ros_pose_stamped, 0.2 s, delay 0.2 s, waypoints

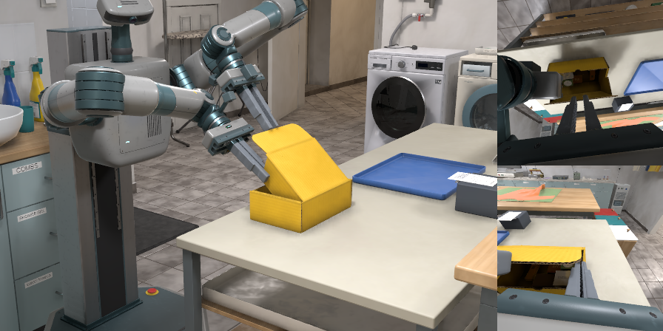R 647 -95 117, 83 -1 -56, -8 -99 -10, 2. L 587 2 214, 63 2 -77, -2 100 0, 16. Base. Camera 1522 -1306 570, -58 76 -28, 79 61 0
right_pose: {position: {x: 0.6465, y: -0.0954, z: 0.1171}, orientation: {x: -0.882, y: 0.060, z: -0.467, w: 0.024}}
right_gripper: {position: 0.0023}
left_pose: {position: {x: 0.5875, y: 0.0025, z: 0.2142}, orientation: {x: -0.011, y: 0.942, z: 0.005, w: 0.336}}
left_gripper: {position: 0.0160}
base: {forward: 0.0000, left: 0.0000, turn_left: 0.000}

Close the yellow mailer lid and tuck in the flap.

right_pose: {position: {x: 0.6445, y: -0.0939, z: 0.1185}, orientation: {x: -0.881, y: 0.058, z: -0.469, w: 0.028}}
right_gripper: {position: 0.0163}
left_pose: {position: {x: 0.5911, y: 0.0037, z: 0.2124}, orientation: {x: 0.000, y: 0.939, z: -0.001, w: 0.344}}
left_gripper: {position: 0.0163}
base: {forward: -0.0001, left: -0.0004, turn_left: 0.000}
